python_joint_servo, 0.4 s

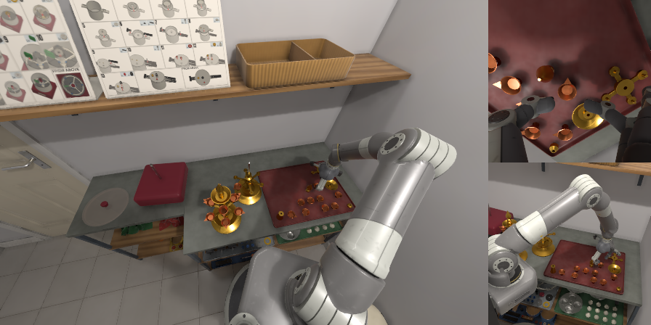R joints 22 54 18 90 -35 43 8, 665 -96 68, 4 0 -100, 98 -19 4, 47, tips 0 -36 158, 30 124 157, 0 34 160, -30 125 157. Torso joints 843. Base. Head 18 50. Camera 14 180 908, 61 19 -77, 30 -95 0
arm.servo_j([0.390, 0.944, 0.322, 1.578, -0.618, 0.748, 0.140])
arm.gripper.move(0.047)
arm.move_thumb(0.000, -0.036, 0.158)
arm.move_index(0.030, 0.124, 0.157)
arm.move_middle(0.000, 0.034, 0.160)
arm.move_ring(-0.030, 0.125, 0.157)
torso.move(0.843)
base.move(0.000, 0.000, 0.000)
head.move(0.308, 0.881)

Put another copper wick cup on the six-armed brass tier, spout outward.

arm.servo_j([0.375, 0.948, 0.308, 1.585, -0.622, 0.725, 0.165])
